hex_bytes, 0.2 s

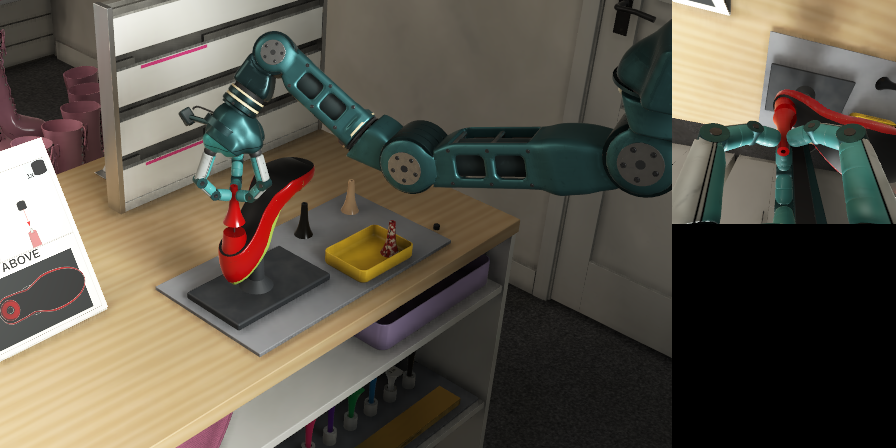R -123 844 1469, 0 100 -4, 87 2 49, 9, tips 0 -13 136, 11 6 136, -11 6 136. Base. Camera 1955, 2 52 86, 100 -5 0

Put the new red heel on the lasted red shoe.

80A8028B8800800800FFF8008008007F87F27FD8077F3800800800800
